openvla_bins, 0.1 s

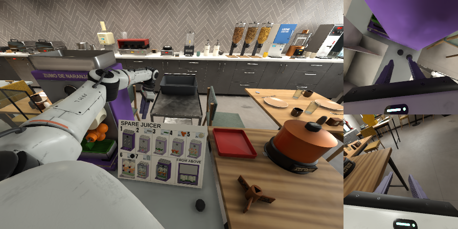R 501 489 266, 82 30 48, -4 88 -48, 56. L -182 -1 748, -28 85 45, -42 -53 73, 51. Base. Head 40 36. Camera 622, 0 -81 -59

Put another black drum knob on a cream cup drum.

128 128 128 128 128 128 112 127 132 130 128 128 128 103 128 128 128 128 128
